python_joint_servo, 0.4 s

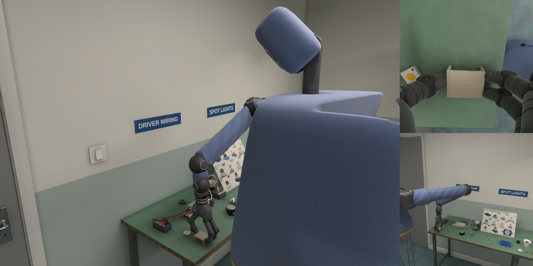R joints 94 24 -123 117 -60 -11 -10, 588 -71 826, 0 0 -100, -99 -15 0, 51, tips 0 -39 168, 15 35 167, -15 35 167. Torso joints 781. Base. Camera -299 621 1584, 77 -60 -22, -62 -79 -2
arm.servo_j([1.640, 0.424, -2.149, 2.044, -1.047, -0.188, -0.168])
arm.gripper.move(0.051)
arm.move_thumb(0.000, -0.039, 0.168)
arm.move_index(0.015, 0.035, 0.167)
arm.move_middle(-0.015, 0.035, 0.167)
torso.move(0.781)
base.move(0.000, 0.000, 0.000)

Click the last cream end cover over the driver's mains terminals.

arm.servo_j([1.714, 0.466, -2.132, 2.119, -1.052, -0.226, -0.143])
arm.gripper.move(0.037)
arm.move_thumb(0.000, -0.011, 0.154)
arm.move_index(0.015, 0.014, 0.159)
arm.move_middle(-0.015, 0.015, 0.159)
